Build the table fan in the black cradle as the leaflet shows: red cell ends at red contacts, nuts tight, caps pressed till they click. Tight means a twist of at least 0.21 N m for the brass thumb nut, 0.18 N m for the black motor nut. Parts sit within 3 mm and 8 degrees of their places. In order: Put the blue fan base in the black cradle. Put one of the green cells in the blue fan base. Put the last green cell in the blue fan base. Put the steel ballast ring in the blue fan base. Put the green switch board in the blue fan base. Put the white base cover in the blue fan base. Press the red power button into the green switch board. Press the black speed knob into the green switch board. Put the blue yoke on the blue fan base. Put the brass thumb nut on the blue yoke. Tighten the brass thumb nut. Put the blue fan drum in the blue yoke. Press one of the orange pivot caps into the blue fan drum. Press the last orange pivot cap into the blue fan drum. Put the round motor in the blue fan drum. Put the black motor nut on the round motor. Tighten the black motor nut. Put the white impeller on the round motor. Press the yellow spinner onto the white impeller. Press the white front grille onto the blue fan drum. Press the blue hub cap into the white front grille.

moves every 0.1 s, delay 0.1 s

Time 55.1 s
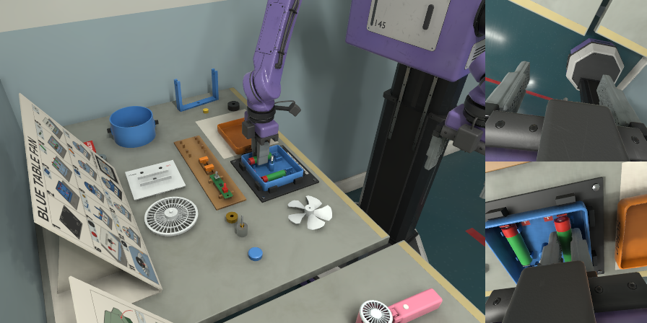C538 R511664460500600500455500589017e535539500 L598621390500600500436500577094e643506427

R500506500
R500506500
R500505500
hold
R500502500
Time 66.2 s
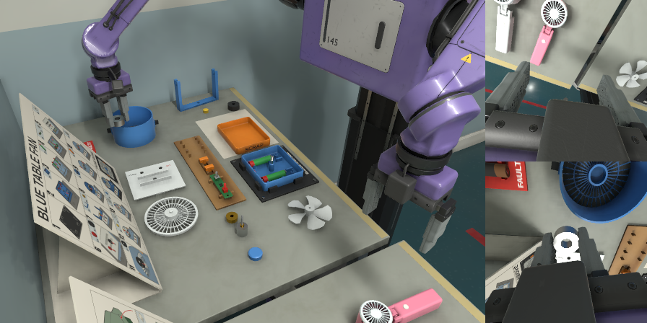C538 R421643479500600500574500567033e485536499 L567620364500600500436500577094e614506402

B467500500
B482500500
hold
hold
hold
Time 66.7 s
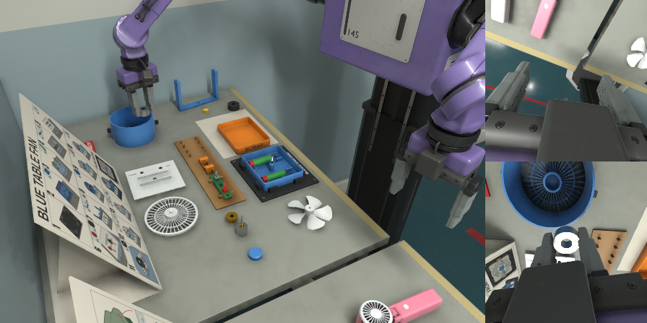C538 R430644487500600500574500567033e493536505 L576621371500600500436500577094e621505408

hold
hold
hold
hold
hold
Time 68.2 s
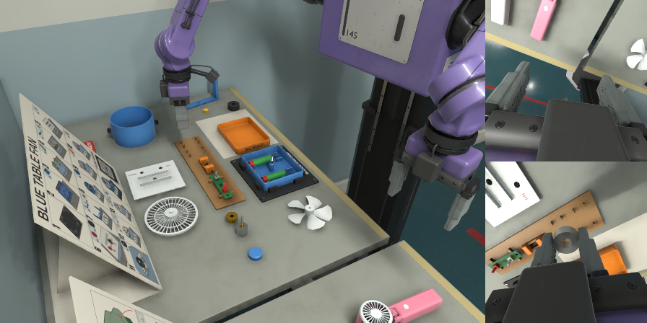C538 R465646474500600500471500596033e504522504 L575621371500600500436500577094e621506408

R561502476500443500500
R561502476500443499500
R560502477500443499500
R560503477500444499500
R560503477500444499500
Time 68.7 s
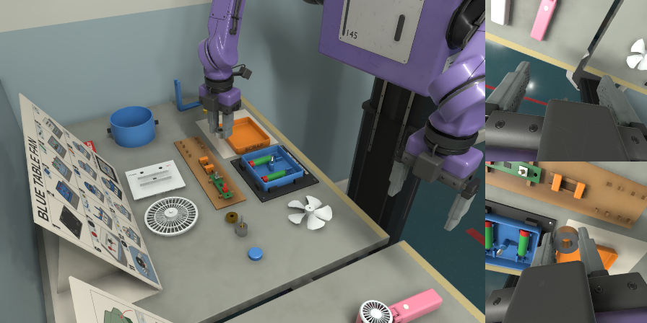C538 R490647464500600501409499541033e511519500 L575621371500600500436500577094e621506408

R560503476500444499500
R556506478500448499500
R549510481499454500500
R536514486499467499500
R523515492499479499500
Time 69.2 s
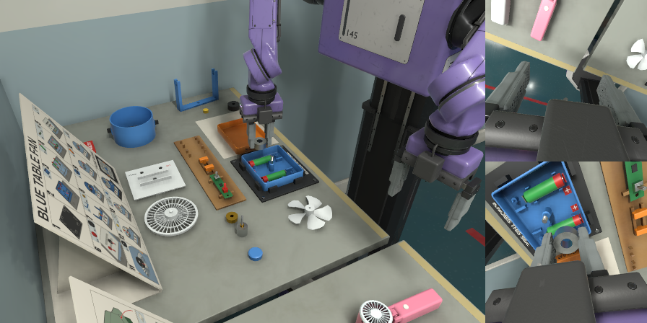C538 R514649455500600500406500467033e516521493 L576621371500600500436500577094e621506408

R511511496500489499500
hold
hold
hold
R501507501500501501500
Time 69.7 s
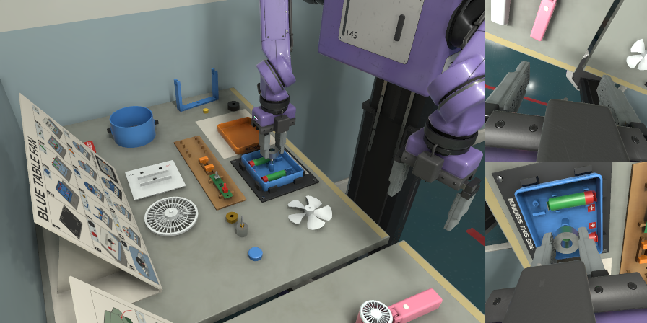C538 R518653453501600500411501454033e516523491 L575621371500600500436500577094e621506408

R502514501
R502518501
R501516500499500500500
R500510500
hold
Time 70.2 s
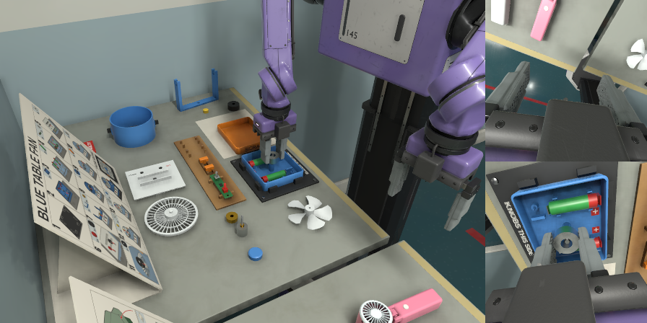C538 R519659453500600500411500454033e517527487 L575621371500600500436500577094e621506408

hold
hold
R500500500
R500502500
R499503500501500501500
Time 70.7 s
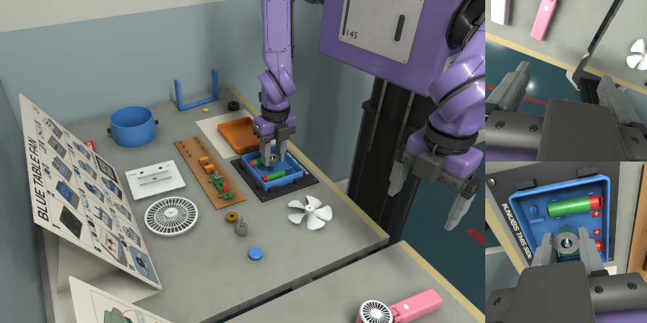C538 R519660453500600500411500454033e517527486 L575621371500600500436500577094e621506408

R499505500
R500505500
R500506501500500500500
R500505501
R500506501
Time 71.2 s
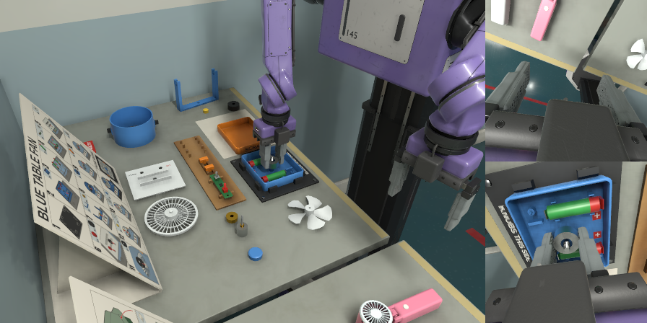C538 R519662453499600500411500454033e518529485 L576621371500600500436500577094e621506408

R500505500
R500506500
R500505500
R500506500
R500505500
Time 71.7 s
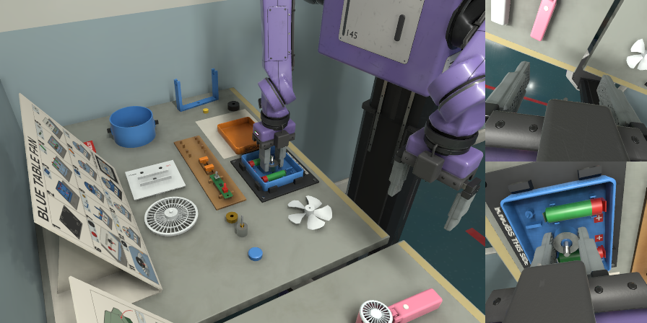C538 R518664453499600500411500454033e518531483 L575621371500600500436500577094e621506408

R500506500
R500505500
hold
R500500500
hold
hold
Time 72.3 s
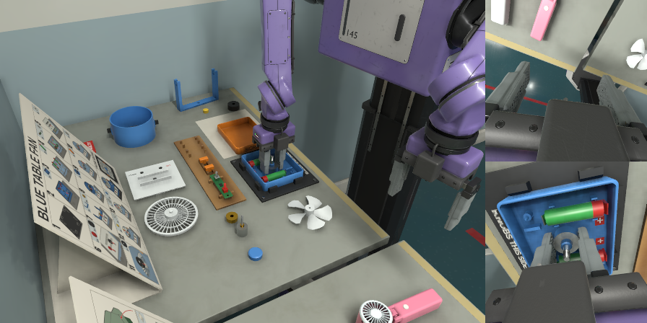C538 R518666453499600500411500454033e518532482 L576621371500600500436500577094e621506408

hold
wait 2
R500499500500500500510
R501500500499500499507
hold
R500500501
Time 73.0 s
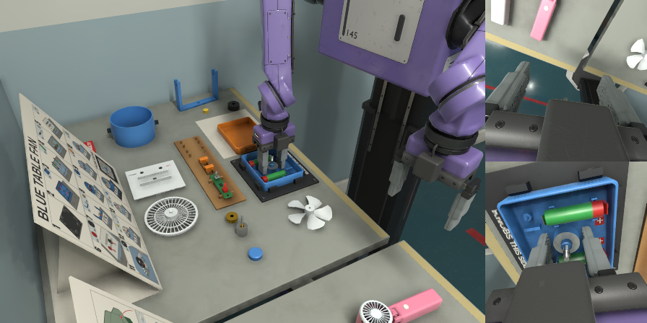C538 R519666453500600500411500454040e518532483 L575621371500600500436500577094e621506408

hold
hold
hold
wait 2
R500479500501500500528
R499461499501498500500
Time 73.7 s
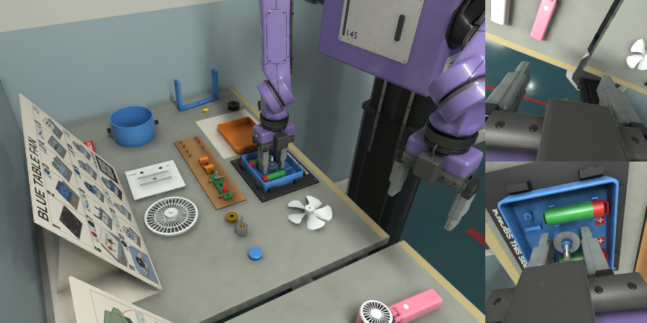C538 R518666454500600500411500454040e517531484 L575621371500600500436500577094e621506408

R490456494501485500500
R480466490500470500500
R470480485500458500500
R465490482500453500500
R463496482500451500500
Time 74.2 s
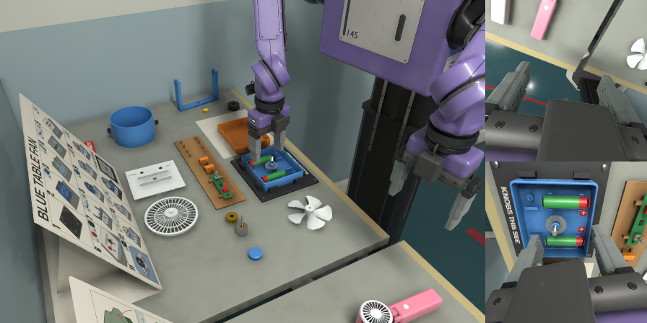C538 R512651450500600500432500427068e506527496 L576621371500600500436500577094e621506408

R464499482500451500500
R464499482500451500500
R465500482500451500500
R464500482500452500500
R465501483499453500500
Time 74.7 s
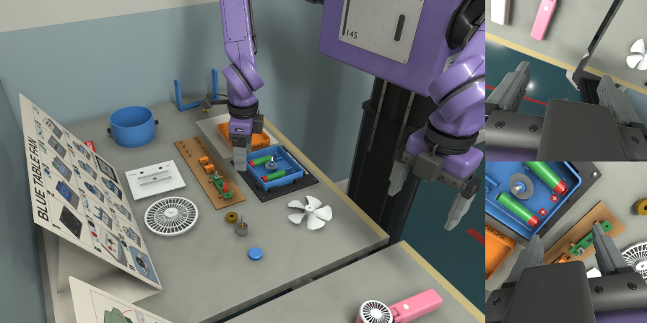C538 R497651442501600501498501400068e492539502 L576621371500600500436500577094e621506408

R470500486499460501500
R478500490499470501500
R487500494500482501500
hold
hold
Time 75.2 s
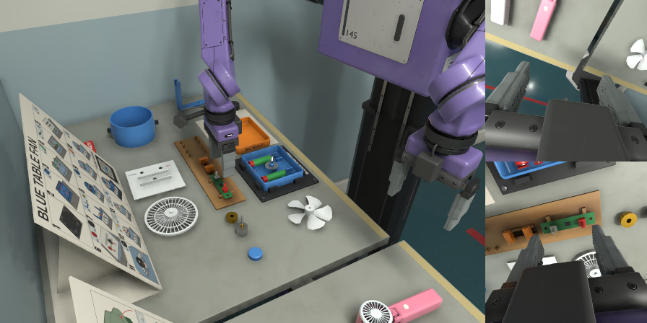C538 R487651437500600501544501410068e488546504 L575621371500600500436500577094e621506408

hold
hold
R500507499499500500500
R500515499
R499522499499499499500
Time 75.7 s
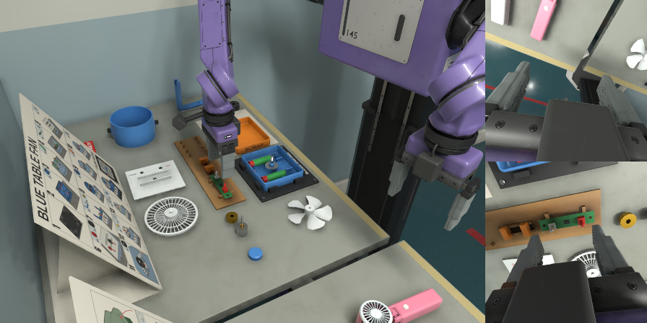C538 R486653436500600500545500411068e488548503 L576621371500600500436500577094e621506408

R499525499e497517496
R499523500e497517496
R500520500e498514497
R500512500
hold
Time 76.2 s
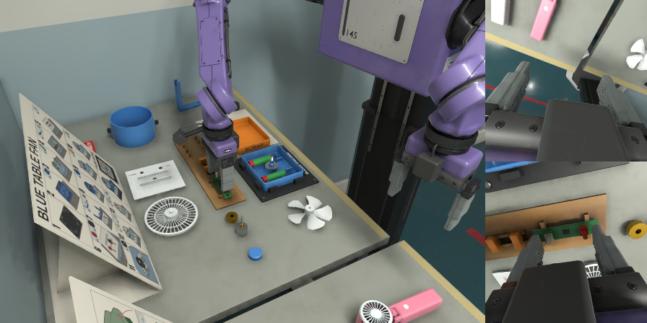C538 R486662436501600500546500411068e487554501 L575621371500600500436500577094e621506408

hold
hold
R500500500500500500460
R500500500500500500460
R500500500500500500460
R500500500500500500490
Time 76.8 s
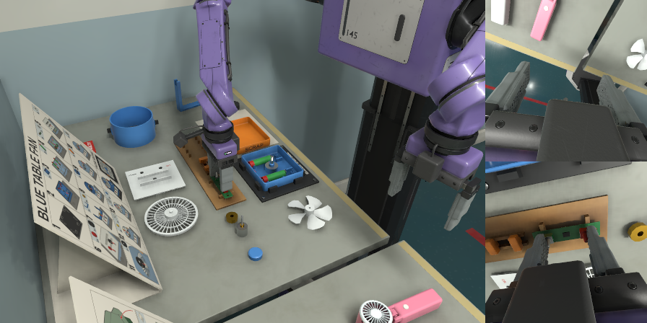C538 R486662436500600500546500411054e487554501 L575621371500600500436500577094e621506408

R501499500500500500490
R503491502500500501490
R508482504
R519475510
R530474516
R542476521
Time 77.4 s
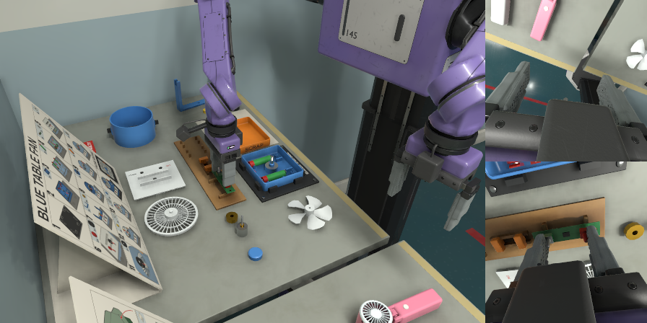C538 R490657438499600499546500411054e488547503 L575621371500600500436500577094e621506408

R548480525e510469508
R553484527e512470505
R554487529e514472503
R554492529e517475497
R553499528e519480492
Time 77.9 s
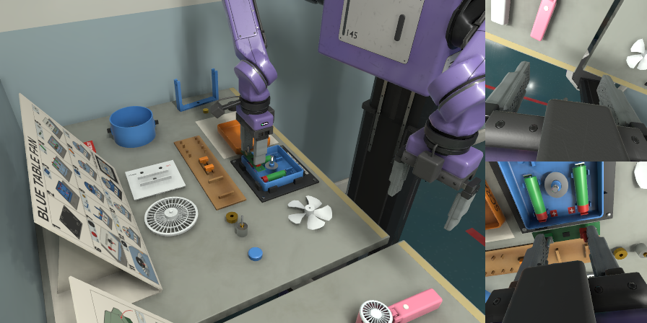C538 R510649449499600499546500411054e493533505 L575621371500600500436500577094e621505408

R545511523
R535520518
R522525512
R513523507
R506515504
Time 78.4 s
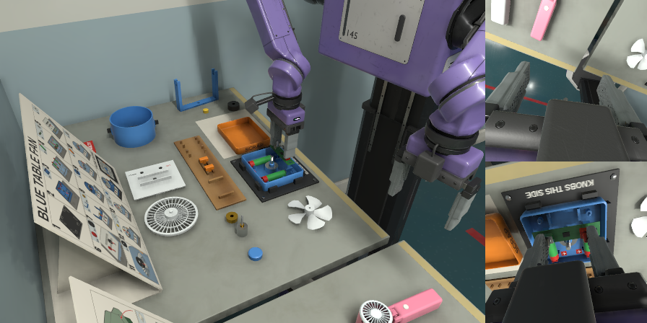C538 R526655457499600500546500411054e500532497 L576621371500600500436500577094e621506408

hold
hold
hold
R500500500
hold
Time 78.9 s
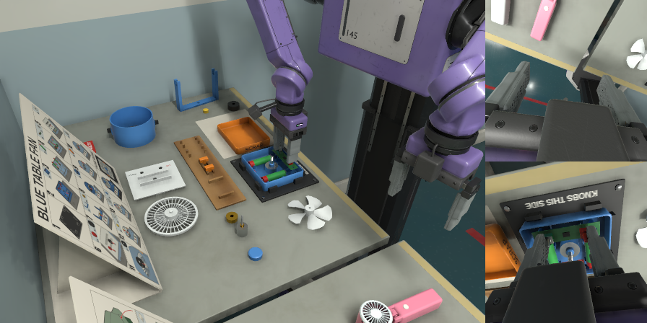C538 R527658458500600500546500411054e501533496 L575621371500600500436500577094e621506408

R500501500
R500503501501500500500
R499504501
R499506501
R500506500
R500506500
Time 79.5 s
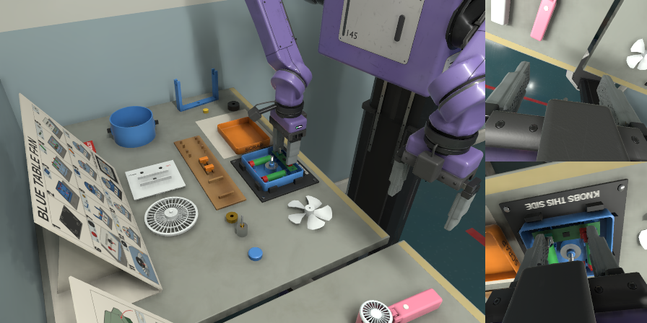C538 R527659458500600501546501411054e501534495 L575621371500600500436500577094e621506408

R500506500
R500506500
R500505500
hold
R500500500
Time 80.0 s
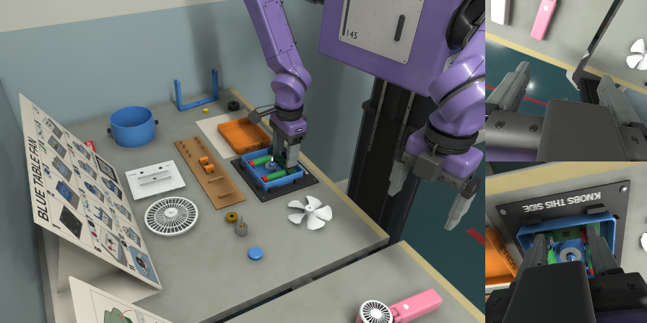C538 R527661458500600500546500411054e501535494 L576621371500600500436500577094e621506408

hold
hold
hold
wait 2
R500500501500500500510
R500500500499500499508
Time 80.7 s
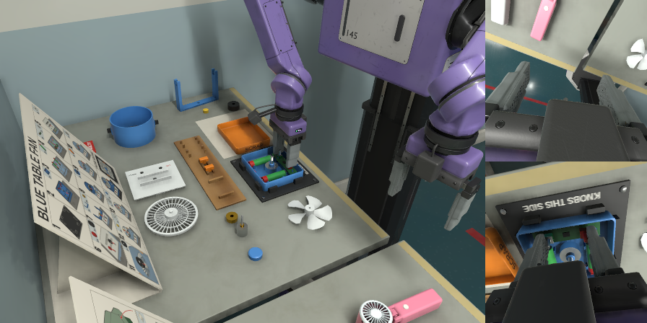C538 R527661458500600500546501411054e501535494 L575621371500600500436500577094e621506408

hold
R500499500
hold
hold
R500500500
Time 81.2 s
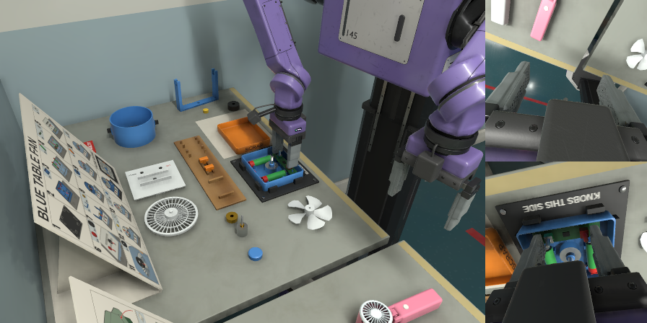C538 R527661458501600500546499411062e500535494 L575621371500600500436500577094e621506408

hold
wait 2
R500483500501500501500
R497468500
R480467497
R461478495500501500500
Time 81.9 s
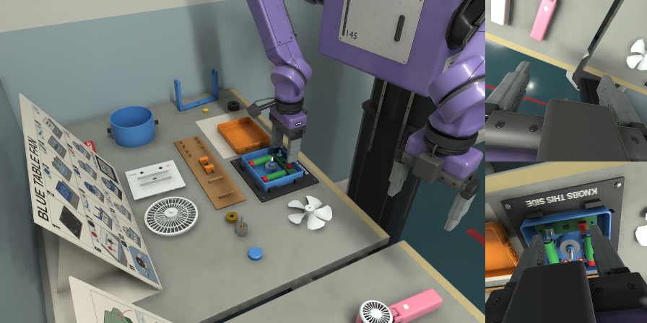C538 R525653457499600500546500411062e500530500 L576621371500600500436500577094e621506408

R444491492
R436499492e473517528
R434503491500501500500e474521525
R434504491e477523521
R434505491500502501500e481524516
